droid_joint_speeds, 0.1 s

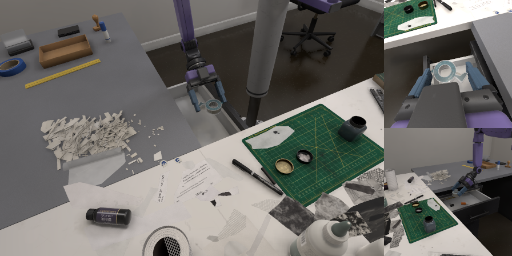R joints -36 36 80 105 -83 -52 -6, 409 251 187, 3 78 -62, 100 -4 0, 85. Camera 650 738 691, -21 -62 -75, -91 40 -8

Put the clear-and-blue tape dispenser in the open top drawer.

[0.46, -0.03, 0.53, -0.48, -0.46, -0.01, -0.06, 0.14]
